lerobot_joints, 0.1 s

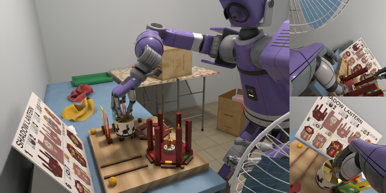R joints 134 27 -111 98 -118 64 -98, 599 -48 181, 5 0 -100, 100 0 5, 5, tips 15 35 124, 24 55 126, 6 55 125, -10 40 59. L joints -22 13 26 135 100 -28 19, 340 229 113, 56 -82 -7, -81 -57 11, 70, tips 15 -4 124, 21 -89 126, 4 -89 125, -12 -90 122. Torso joints 420. Base. Camera 777 644 486, -33 -89 -32, -93 37 -5
{"right_j1.pos": 133.8, "right_j2.pos": 27.1, "right_j3.pos": -111.1, "right_j4.pos": 98.5, "right_j5.pos": -118.0, "right_j6.pos": 63.7, "right_j7.pos": -97.8, "right_grip.pos": 5, "right_thumb_x.pos": 14.8, "right_thumb_y.pos": 35.5, "right_thumb_z.pos": 123.9, "right_index_x.pos": 23.9, "right_index_y.pos": 55.2, "right_index_z.pos": 125.6, "right_middle_x.pos": 5.7, "right_middle_y.pos": 55.3, "right_middle_z.pos": 124.8, "right_ring_x.pos": -9.9, "right_ring_y.pos": 40.3, "right_ring_z.pos": 59.2, "left_j1.pos": -21.5, "left_j2.pos": 13.2, "left_j3.pos": 25.8, "left_j4.pos": 134.8, "left_j5.pos": 99.5, "left_j6.pos": -27.7, "left_j7.pos": 19.0, "left_grip.pos": 73, "left_thumb_x.pos": 14.9, "left_thumb_y.pos": -4.5, "left_thumb_z.pos": 124.3, "left_index_x.pos": 21.0, "left_index_y.pos": -89.4, "left_index_z.pos": 125.6, "left_middle_x.pos": 4.1, "left_middle_y.pos": -89.2, "left_middle_z.pos": 125.4, "left_ring_x.pos": -12.4, "left_ring_y.pos": -90.3, "left_ring_z.pos": 121.6, "t1.pos": 420.1, "forward.pos": 0.0, "left.pos": 0.0, "turn_left.pos": 0.0}

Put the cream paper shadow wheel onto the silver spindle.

{"right_j1.pos": 138.7, "right_j2.pos": 26.6, "right_j3.pos": -107.6, "right_j4.pos": 100.8, "right_j5.pos": -112.1, "right_j6.pos": 68.7, "right_j7.pos": -98.9, "right_grip.pos": 0, "right_thumb_x.pos": 16.0, "right_thumb_y.pos": 47.8, "right_thumb_z.pos": 119.8, "right_index_x.pos": 22.1, "right_index_y.pos": 47.5, "right_index_z.pos": 122.8, "right_middle_x.pos": 5.9, "right_middle_y.pos": 49.6, "right_middle_z.pos": 122.2, "right_ring_x.pos": -9.9, "right_ring_y.pos": 41.2, "right_ring_z.pos": 57.1, "left_j1.pos": -21.6, "left_j2.pos": 13.2, "left_j3.pos": 25.8, "left_j4.pos": 134.8, "left_j5.pos": 99.6, "left_j6.pos": -27.7, "left_j7.pos": 19.0, "left_grip.pos": 73, "left_thumb_x.pos": 15.2, "left_thumb_y.pos": -4.7, "left_thumb_z.pos": 123.9, "left_index_x.pos": 21.0, "left_index_y.pos": -88.8, "left_index_z.pos": 125.6, "left_middle_x.pos": 4.1, "left_middle_y.pos": -89.2, "left_middle_z.pos": 125.2, "left_ring_x.pos": -12.5, "left_ring_y.pos": -90.2, "left_ring_z.pos": 121.6, "t1.pos": 420.2, "forward.pos": 0.1, "left.pos": 0.0, "turn_left.pos": 0.0}
